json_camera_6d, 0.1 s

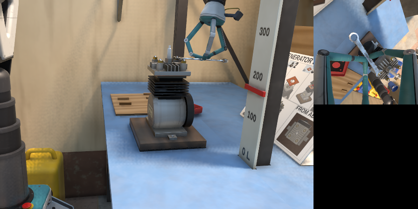R 142 -121 915, -22 98 -2, -84 -20 -51, 6, tips 0 -4 166, 16 8 168, -6 2 168. Camera 1121, 5 -96 -29
{"arm": {"position": [0.142, -0.121, 0.915], "rotation": [0.503, 0.098, -0.859, -0.835, -0.199, -0.512], "gripper": 0.006, "thumb": [0.000, -0.004, 0.166], "index": [0.016, 0.008, 0.168], "middle": [-0.006, 0.002, 0.168]}}

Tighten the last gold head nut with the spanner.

{"arm": {"position": [0.143, -0.117, 0.905], "rotation": [0.432, 0.107, -0.896, -0.868, -0.221, -0.445], "gripper": 0.000, "thumb": [0.000, 0.000, 0.164], "index": [0.007, 0.004, 0.164], "middle": [0.001, -0.001, 0.163]}}
